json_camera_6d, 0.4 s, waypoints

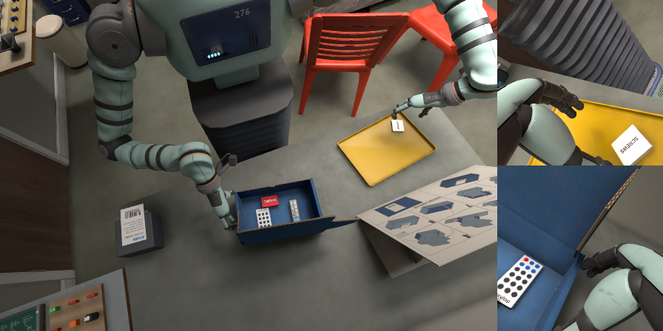R -42 126 704, 37 29 88, 9 93 -35, 81, tips 13 -11 103, 18 89 104, 3 89 105. L 504 -161 767, 11 37 92, 99 5 -14, 64, tips 12 -1 104, 18 -78 105, 3 -78 105. Base. Camera 803, -11 -36 -93
{"right": {"position": [-0.042, 0.126, 0.704], "rotation": [0.923, -0.211, -0.322, 0.092, 0.933, -0.348], "gripper": 0.081, "thumb": [0.013, -0.011, 0.103], "index": [0.018, 0.089, 0.104], "middle": [0.003, 0.089, 0.105]}, "left": {"position": [0.504, -0.161, 0.767], "rotation": [0.098, -0.929, 0.357, 0.989, 0.052, -0.136], "gripper": 0.064, "thumb": [0.012, -0.001, 0.104], "index": [0.018, -0.078, 0.105], "middle": [0.003, -0.078, 0.105]}, "base": [0.000, 0.000, 0.000]}

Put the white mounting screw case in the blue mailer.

{"right": {"position": [-0.042, 0.126, 0.704], "rotation": [0.923, -0.211, -0.322, 0.092, 0.933, -0.348], "gripper": 0.081, "thumb": [0.013, -0.011, 0.103], "index": [0.018, 0.089, 0.104], "middle": [0.003, 0.090, 0.105]}, "left": {"position": [0.506, -0.160, 0.775], "rotation": [0.099, -0.927, 0.361, 0.989, 0.051, -0.139], "gripper": 0.058, "thumb": [0.012, -0.005, 0.104], "index": [0.018, -0.075, 0.105], "middle": [0.003, -0.074, 0.105]}, "base": [0.000, 0.000, 0.000]}
